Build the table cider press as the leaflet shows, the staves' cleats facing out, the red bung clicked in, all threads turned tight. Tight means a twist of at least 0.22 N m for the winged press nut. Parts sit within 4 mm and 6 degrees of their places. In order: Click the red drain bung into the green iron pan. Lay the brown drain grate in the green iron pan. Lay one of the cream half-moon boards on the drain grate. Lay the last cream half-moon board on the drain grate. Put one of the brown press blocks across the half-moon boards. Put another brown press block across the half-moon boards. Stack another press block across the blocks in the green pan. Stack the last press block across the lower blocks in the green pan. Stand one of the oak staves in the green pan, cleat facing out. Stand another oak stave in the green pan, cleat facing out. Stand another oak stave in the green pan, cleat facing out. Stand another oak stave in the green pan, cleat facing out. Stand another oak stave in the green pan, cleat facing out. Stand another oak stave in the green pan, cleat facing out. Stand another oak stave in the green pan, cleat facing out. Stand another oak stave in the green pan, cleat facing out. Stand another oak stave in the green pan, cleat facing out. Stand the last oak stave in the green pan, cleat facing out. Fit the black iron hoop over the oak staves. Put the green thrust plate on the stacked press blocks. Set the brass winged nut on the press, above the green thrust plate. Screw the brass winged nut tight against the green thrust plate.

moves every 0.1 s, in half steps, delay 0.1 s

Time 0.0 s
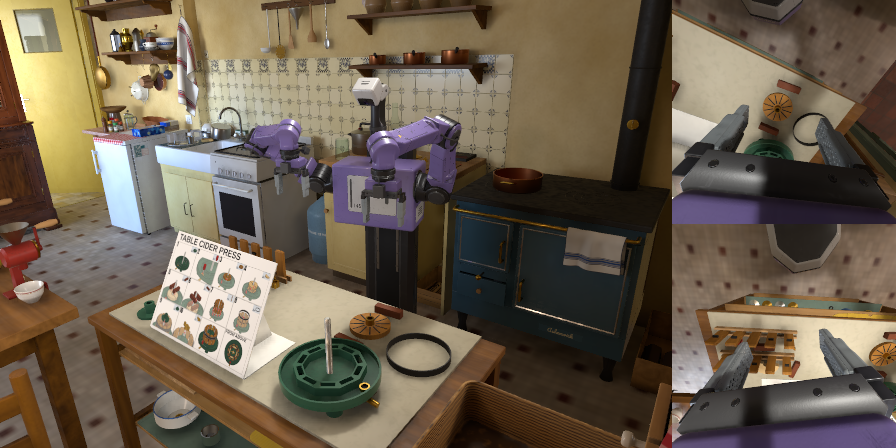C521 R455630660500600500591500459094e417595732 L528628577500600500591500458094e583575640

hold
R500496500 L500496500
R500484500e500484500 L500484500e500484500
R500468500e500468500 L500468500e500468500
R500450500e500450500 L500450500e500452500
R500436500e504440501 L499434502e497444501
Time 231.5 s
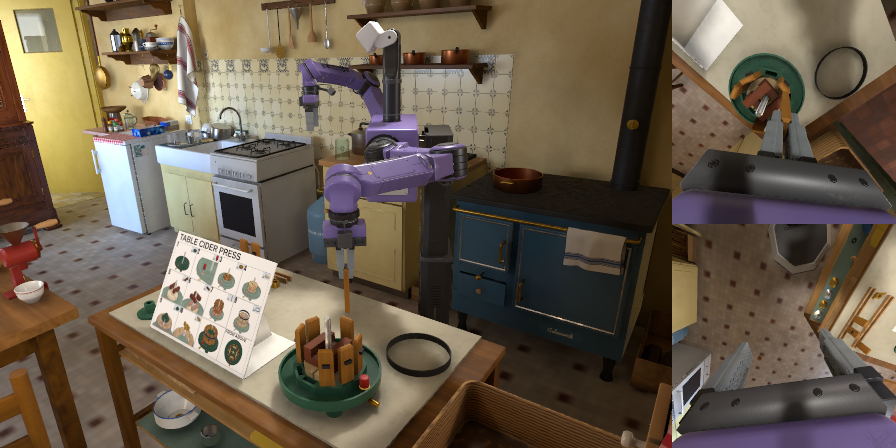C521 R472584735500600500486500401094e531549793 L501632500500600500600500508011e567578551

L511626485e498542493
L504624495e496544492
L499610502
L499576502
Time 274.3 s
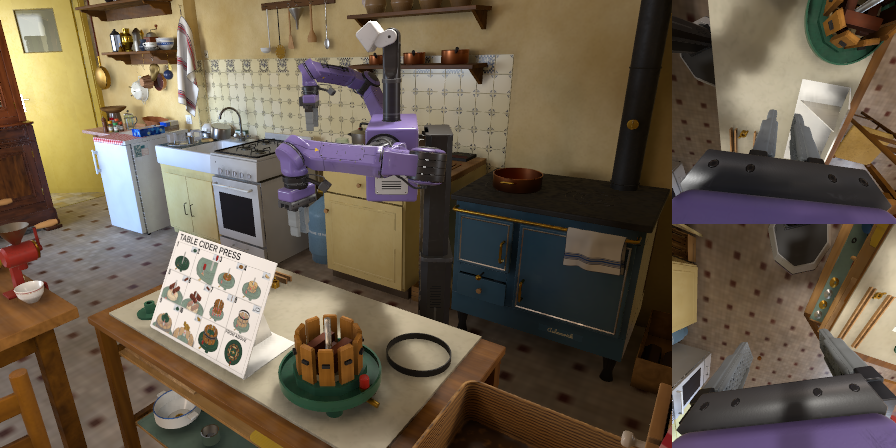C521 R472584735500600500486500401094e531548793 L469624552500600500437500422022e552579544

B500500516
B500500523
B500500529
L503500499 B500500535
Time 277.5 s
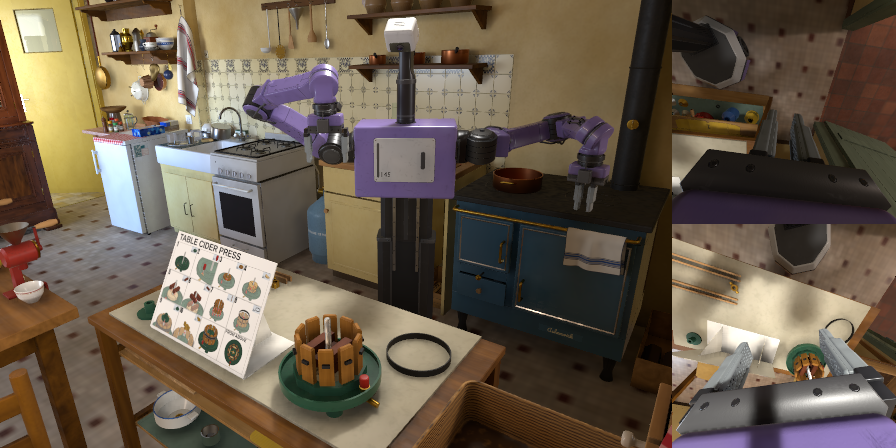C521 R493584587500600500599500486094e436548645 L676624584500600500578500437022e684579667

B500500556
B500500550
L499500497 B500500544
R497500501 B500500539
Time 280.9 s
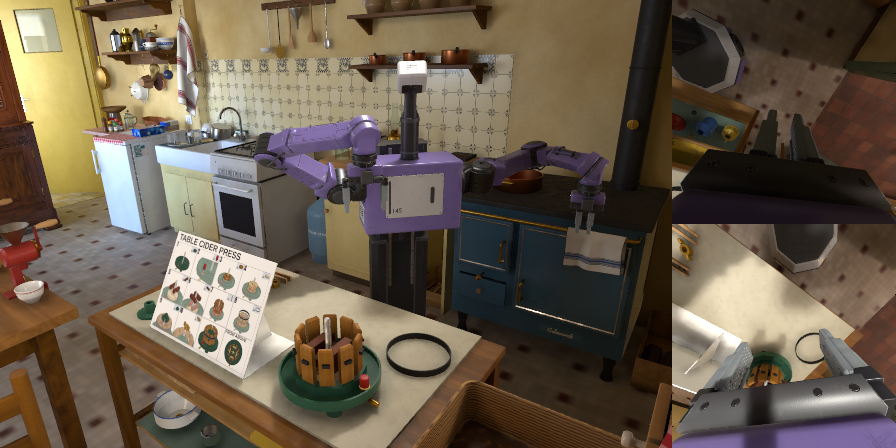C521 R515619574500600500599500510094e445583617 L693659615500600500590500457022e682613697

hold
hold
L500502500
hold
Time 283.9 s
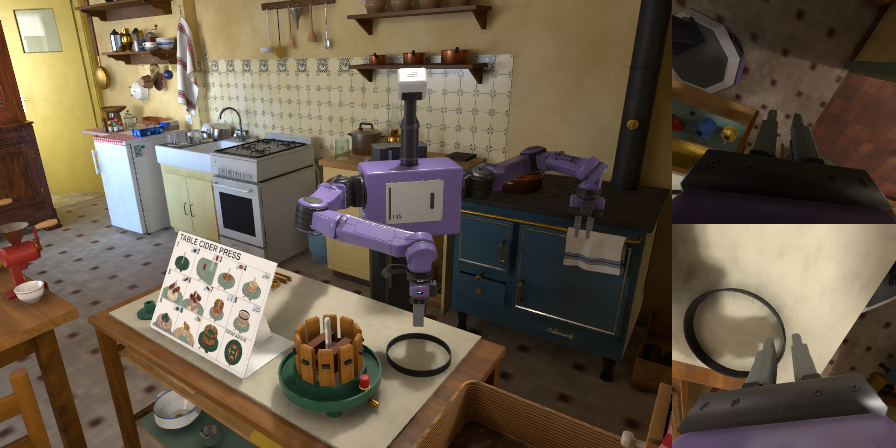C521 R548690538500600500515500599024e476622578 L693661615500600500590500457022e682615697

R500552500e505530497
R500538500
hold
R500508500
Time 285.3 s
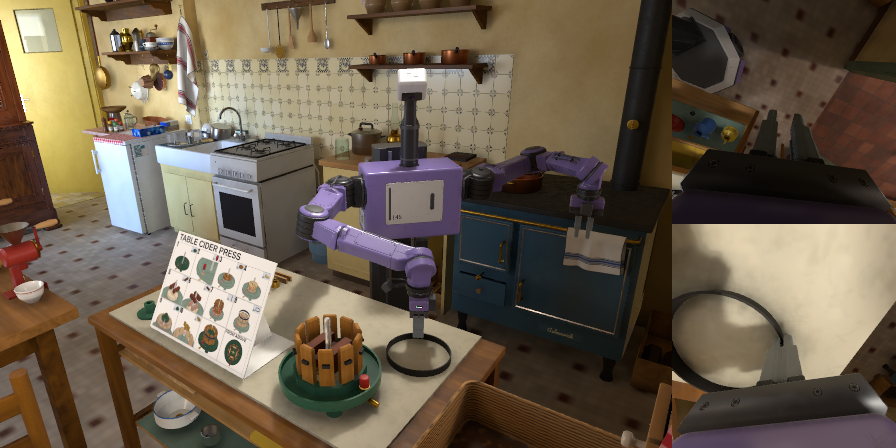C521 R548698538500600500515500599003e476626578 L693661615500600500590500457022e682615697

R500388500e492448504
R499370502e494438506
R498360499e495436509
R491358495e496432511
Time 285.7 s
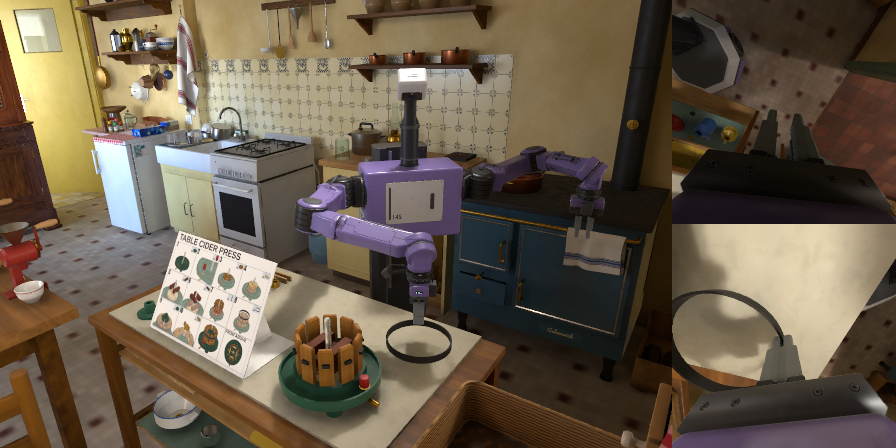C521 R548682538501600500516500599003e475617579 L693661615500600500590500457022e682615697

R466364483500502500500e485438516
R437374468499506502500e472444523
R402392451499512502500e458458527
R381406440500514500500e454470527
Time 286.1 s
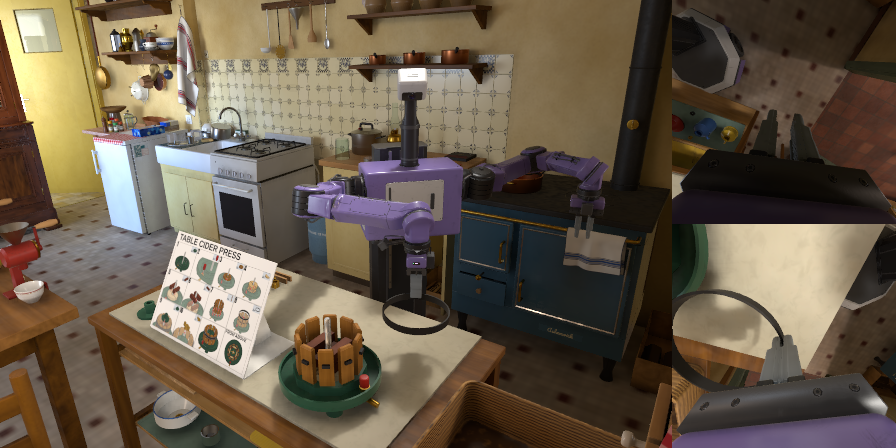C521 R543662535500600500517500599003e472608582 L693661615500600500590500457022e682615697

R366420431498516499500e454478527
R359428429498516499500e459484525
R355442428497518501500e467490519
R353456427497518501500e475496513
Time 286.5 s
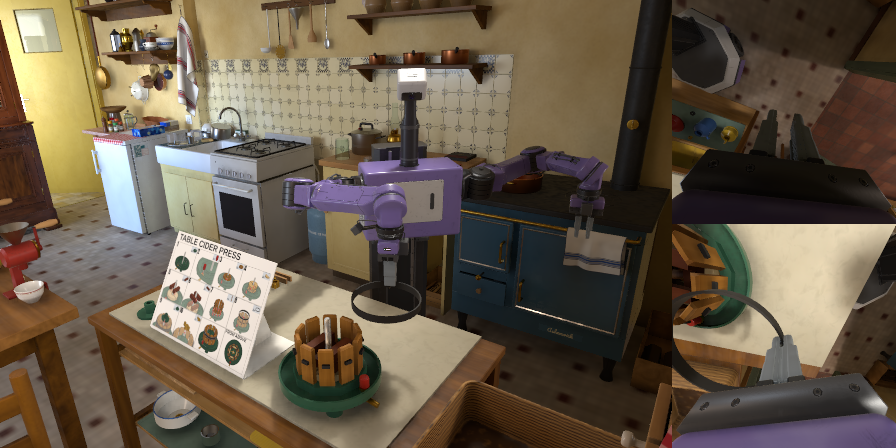C521 R525650526501600500524499597003e466606585 L693661615500600500590500457022e682615697

R355486428499518502500e481510507
R366516433499516502500
R400552450
R440574471
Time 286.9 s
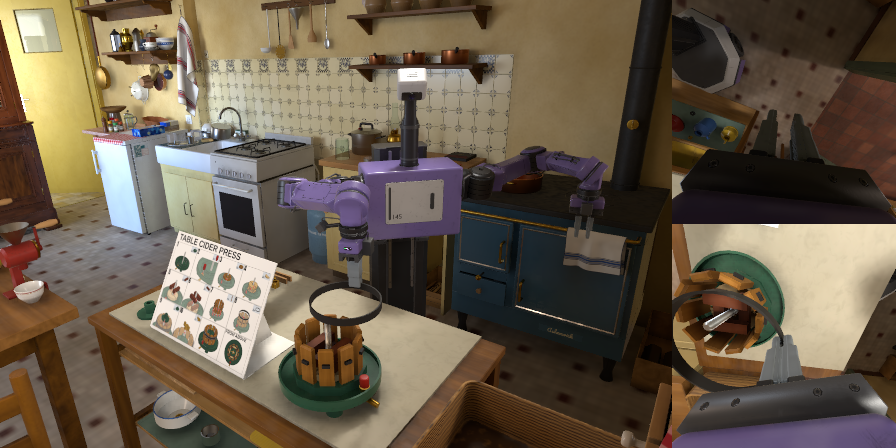C521 R500647513501600501534499594003e463607587 L693661615500600500590500457022e682615697

R474564488
R491540495497502501500
hold
hold
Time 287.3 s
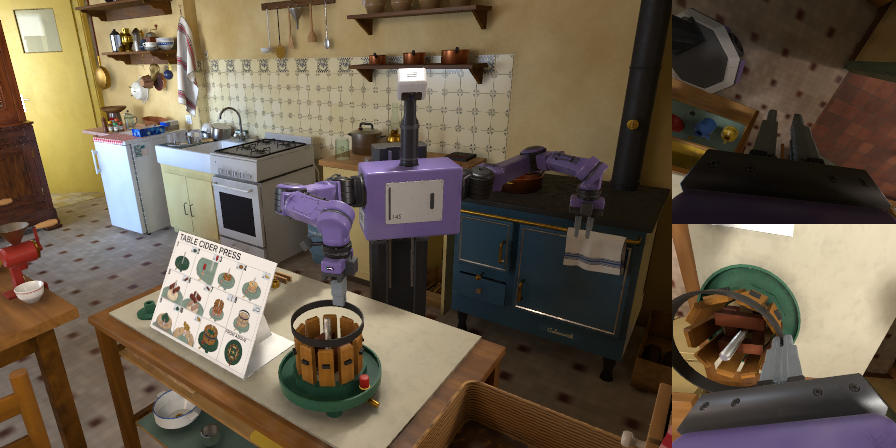C521 R495656510501600501536499593003e461611587 L693661615500600500590500457022e682615697

hold
hold
R502506501496500501500
R502512501493500502500
R502522501
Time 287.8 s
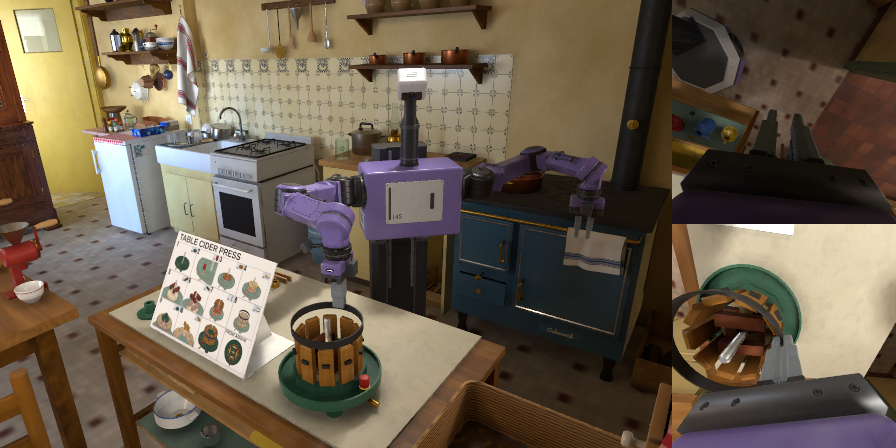C521 R495657510500600500536500593003e460611587 L693661615500600500590500457022e682615697

R500524500
R501524498500500500500
R499518497505500497500
R499510497508500496500
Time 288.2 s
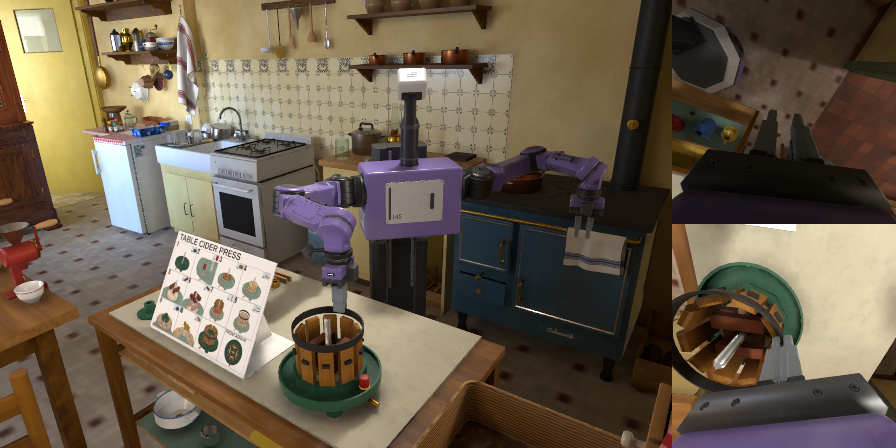C521 R495660510500600498536502593003e459612587 L693661615500600500590500457022e682615697

R499502497509500497500
R499498497509500497500
hold
R500498500
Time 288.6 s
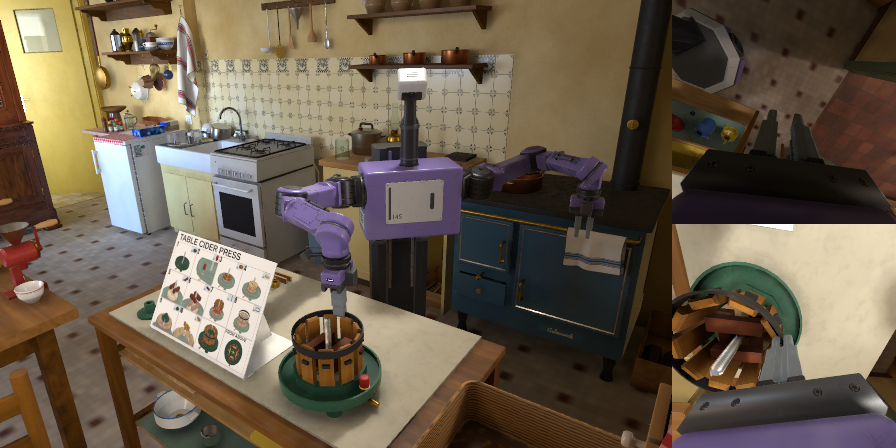C521 R495662510502600503536496593003e462613586 L693661615500600500590500457022e682615697

hold
R500498500500500500500
R500498500
hold
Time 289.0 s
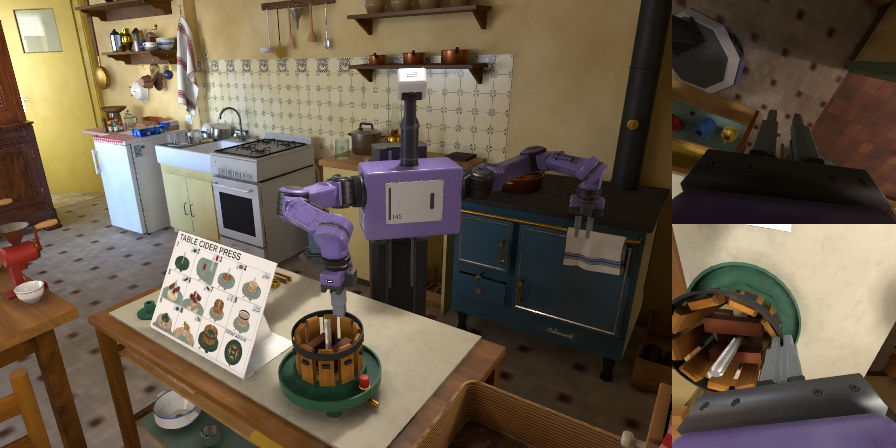C521 R495662510503600505536494593003e463613585 L693661615500600500590500457022e682615697

hold
R500500500500500500511
hold
hold
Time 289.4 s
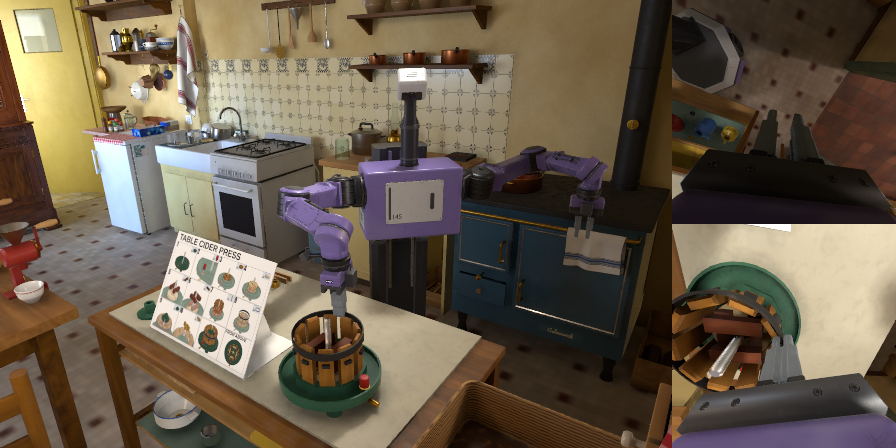C521 R495662510503600506536494593003e463613585 L693661615500600500590500457022e682615697

hold
hold
hold
hold
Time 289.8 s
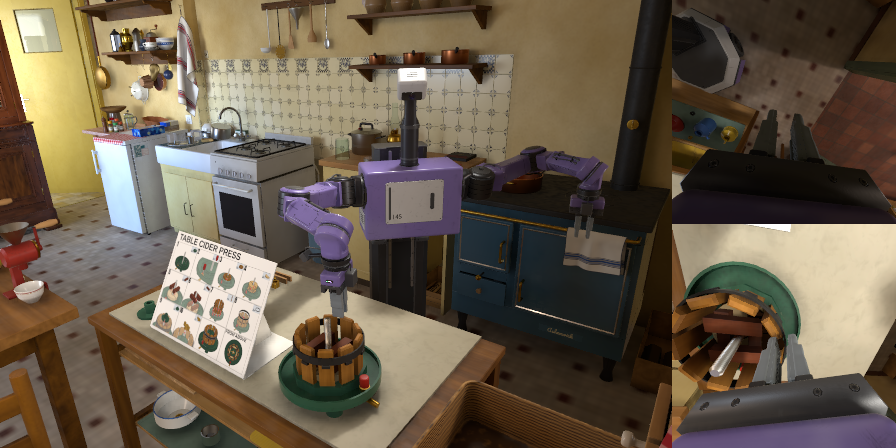C521 R495662510503600506536494593014e463613585 L693661615500600500590500457022e682615697

hold
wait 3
R500466500e504492499
R500432500e510478501
R500396500e521462498
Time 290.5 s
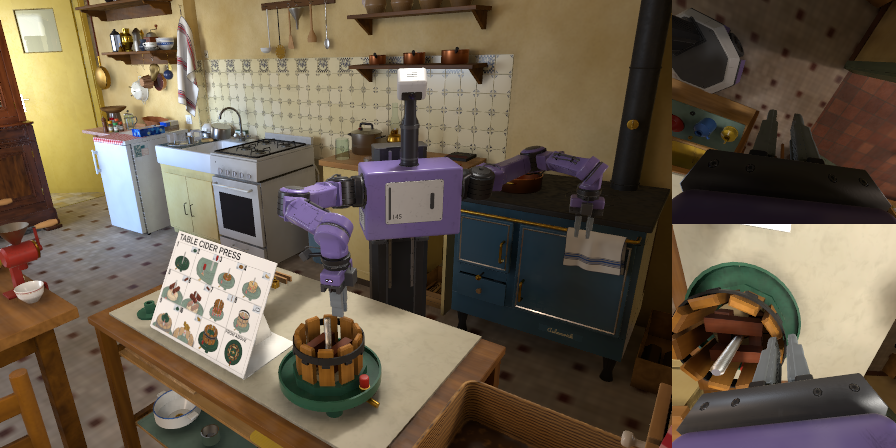C521 R495658510503600505536494593014e464612585 L693661615500600500590500457022e682615697

R499378502500500500540e530448497
R499370502500500500540e539444497
R495370503500502500533e540442500
R472382514499510497500e513448512
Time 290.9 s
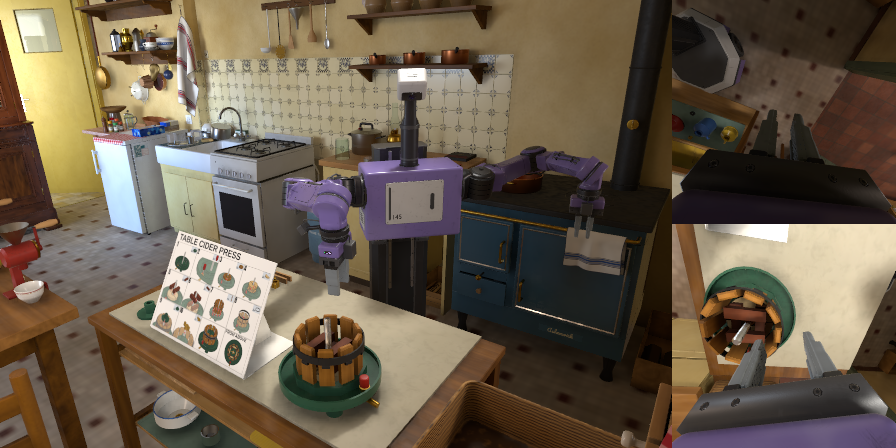C521 R495639510503600505536494593054e469604585 L693661615500600500590500457022e682615697

R442400530497522497500
R405434548495534494500
R378466562494544492500
R361490570495550490500
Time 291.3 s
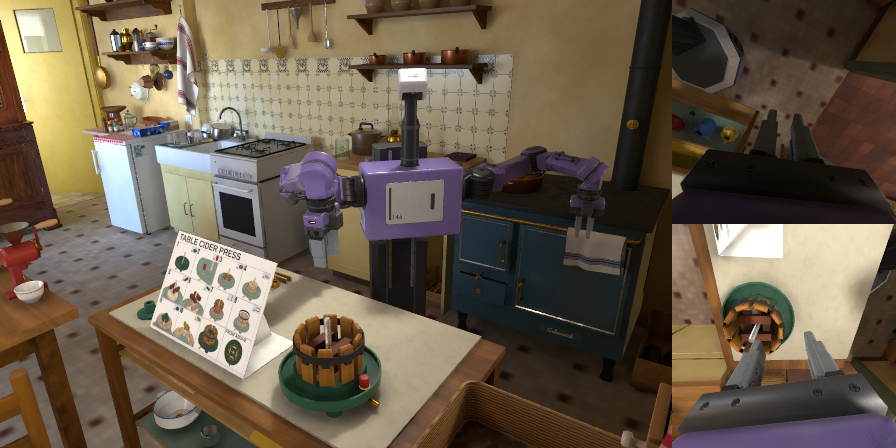C521 R486626514505600503547495588056e465598589 L694661615500600500590500457022e682615697

R356500572492552491500e379526592
R356502572492552491500
R356504572492552493500
R356502572492552493500
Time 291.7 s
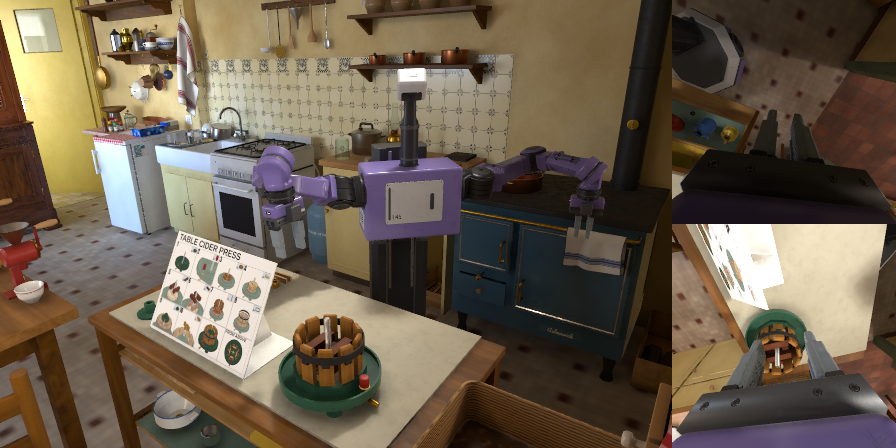C521 R460625527511599495572496569056e442602606 L693661615500600500590500457022e682615697

R354504572492552493500
R354504572489552495500
R352504571489552496500
R352502571489552496500
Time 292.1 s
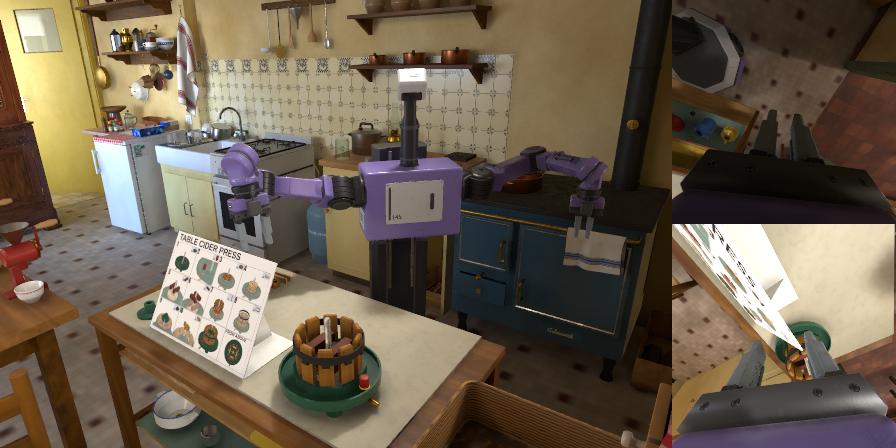C521 R437626538511598486588497547056e432609621 L693661615500600500590500457022e682615697

R352502571490554497500
R352502571490554499500
R352502571489554501500
R350502573489552501500
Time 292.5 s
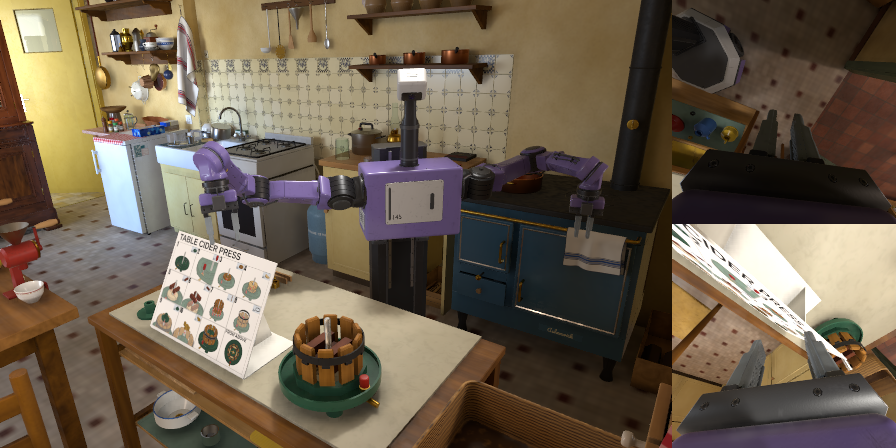C521 R417626548508597478597497523056e428615629 L693661615500600500590500457022e682615697

R350502573489552501500
R350510573489552503500
R350518573488554505500
R352534571490552505500
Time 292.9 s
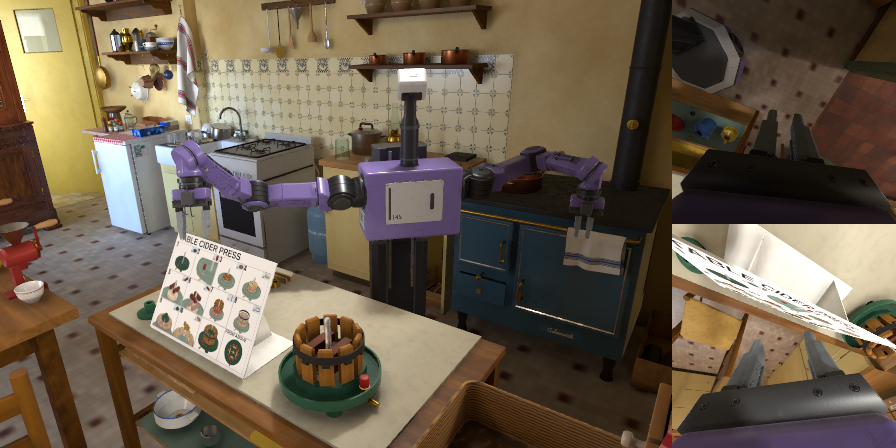C521 R394627559501596470600498495056e426622635 L693661615500600500590500457022e682615697

R355546570490552505500
R357560569490550505500
R360566567491548508500e497526524
R360570567491548508500
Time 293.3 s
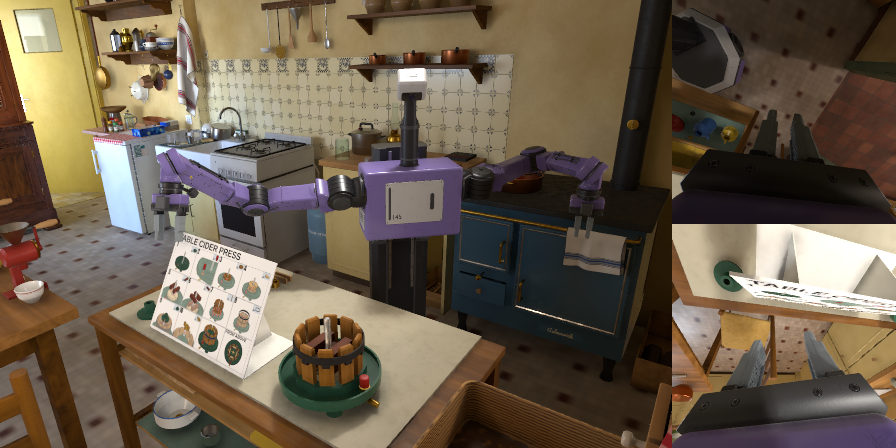C521 R368636571489593466594498465056e425628640 L693661615500600500590500457022e682615697

R362572568493548510500
R373582565493544508500
R390594556493538508500
R421610538496526507500
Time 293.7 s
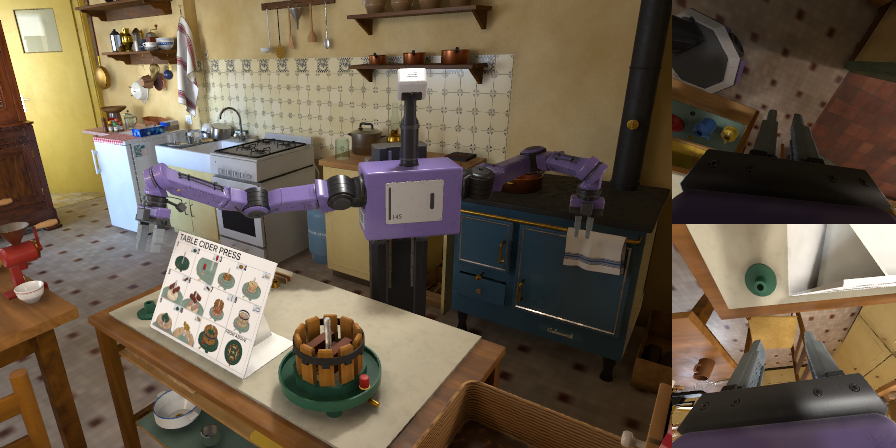C521 R348648581478592466582499443056e425630642 L693661615500600500590500457022e682615697

R453622523498516506500
R478628510
R491630503
R497620501
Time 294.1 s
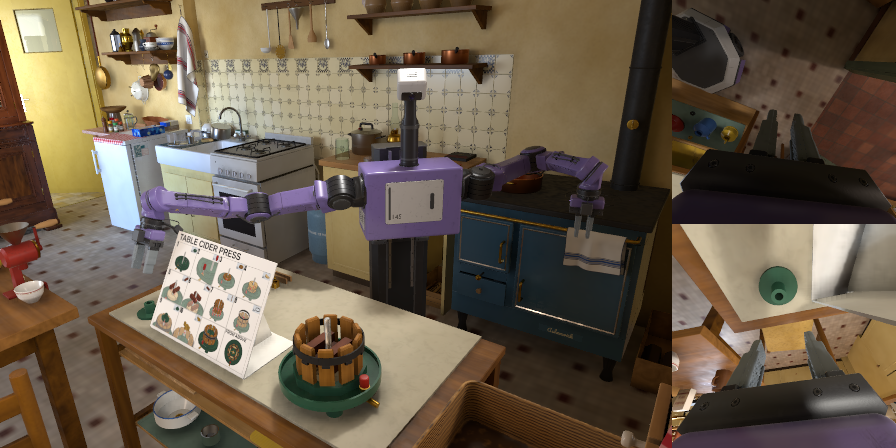C521 R343665584474591467578500438056e425635645 L693661615500600500590500457022e682615697

R500606500
R500572500
hold
hold
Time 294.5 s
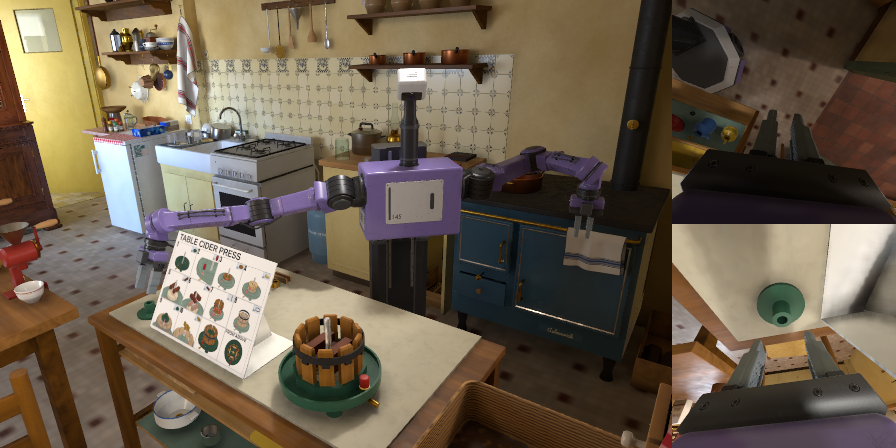C521 R342682584474591467578500438056e426641649 L693660615500600500590500457022e682615697

hold
hold
R502526501
R504550501e505522504
R504570501
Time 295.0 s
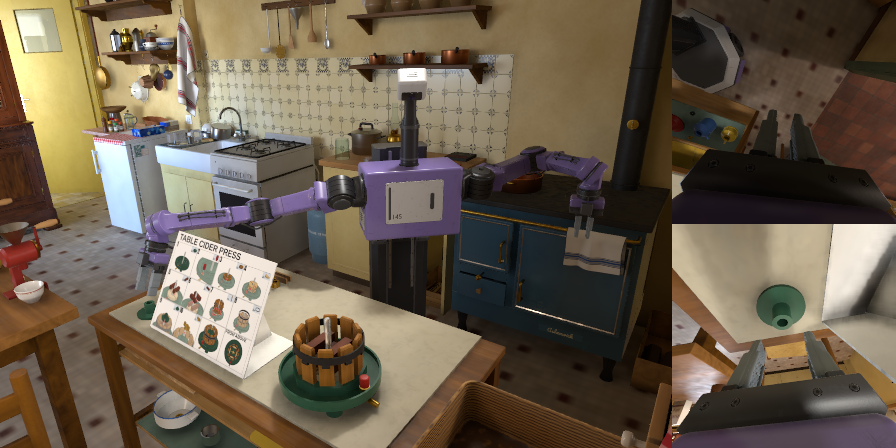C521 R342682584474591467578500438056e426641649 L693661615500600500590500457022e682615697

R503572499
R501552498
R500530500
hold
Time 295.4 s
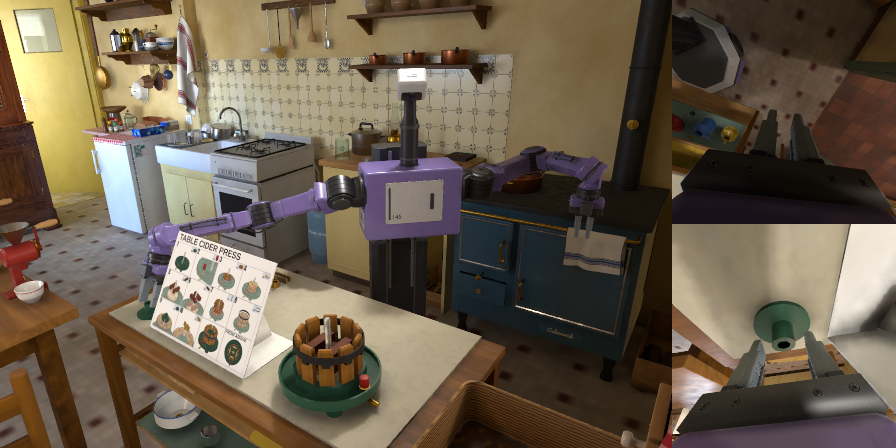C521 R343693584474591467578500438056e427644649 L693660615500600500590500457022e682615697

hold
hold
R500500500500500500460
R500500500500500500460
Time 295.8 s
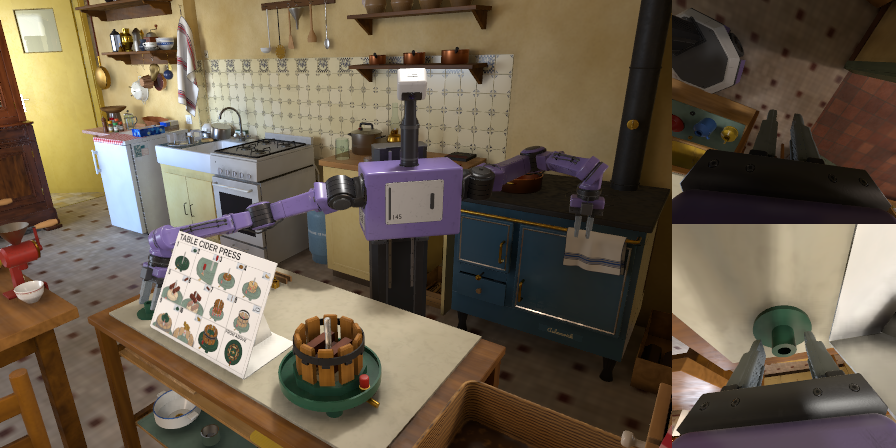C521 R343694584474591467578500438050e427644649 L693661615500600500590500457022e682615697

R500500500500500500460
R500500500500500500490
R500500500500500500490
R500500500500500500490
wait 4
R500464500
R500428500
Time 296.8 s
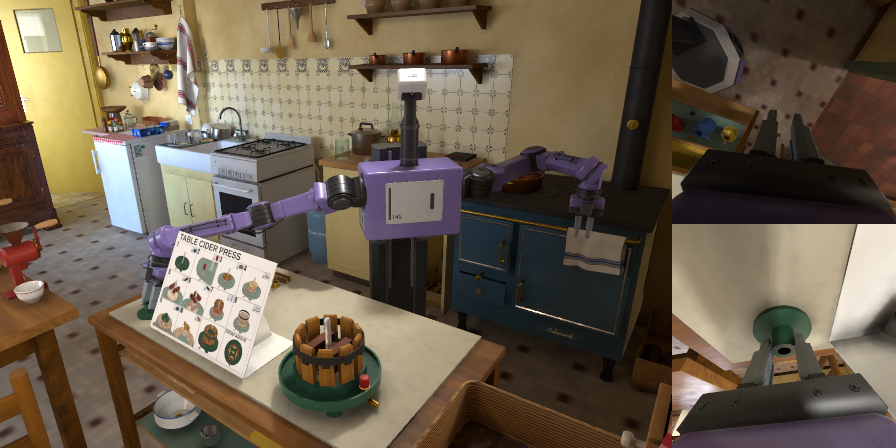C521 R343694584474591467578500438032e427644649 L693661615500600500590500457022e682615697

R501388498
R502366501
R502356501
R503352499
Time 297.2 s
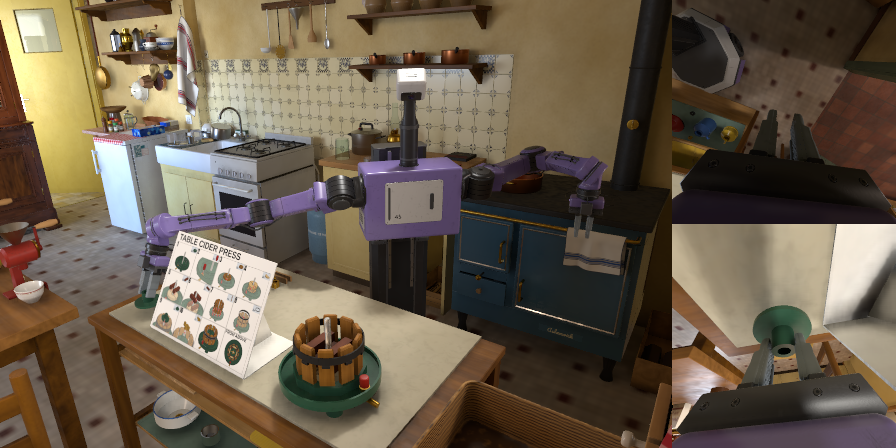C521 R343682584474591467578500438032e426641649 L693660615500600500590500457022e682615697

R501354498
R503354499
R503354499
R503352499
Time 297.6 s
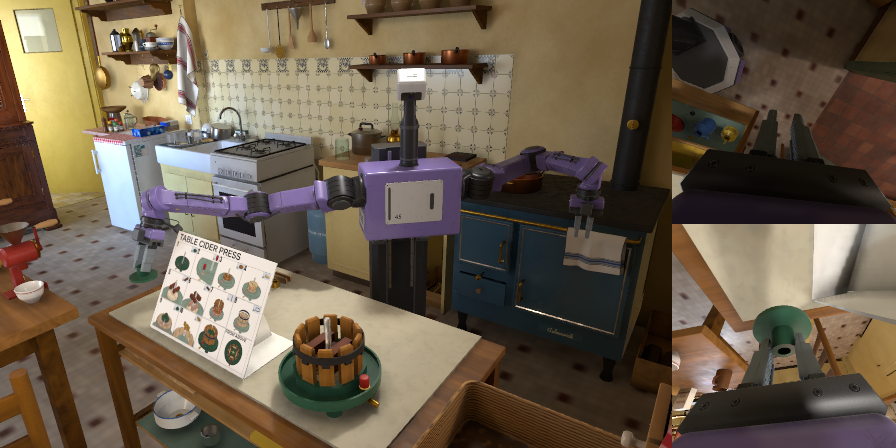C521 R343657584474591467578500438032e425631644 L693660615500600500590500457022e682615697

R503354499
R505356497
R519360487499496502500
R540370473499492502500
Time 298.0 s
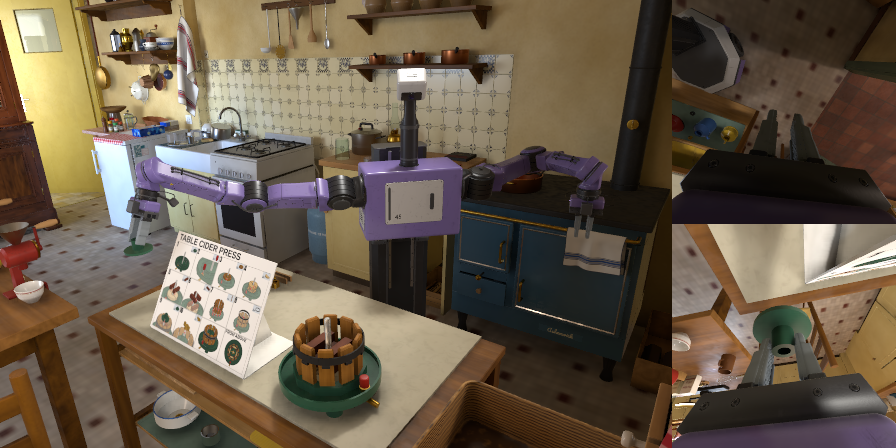C521 R343637584474591467578500438032e426621637 L693660615500600500590500457022e682615697

R577404449499482502500
R611442428499474502500
R634476414500466500500
R646494407500464500500
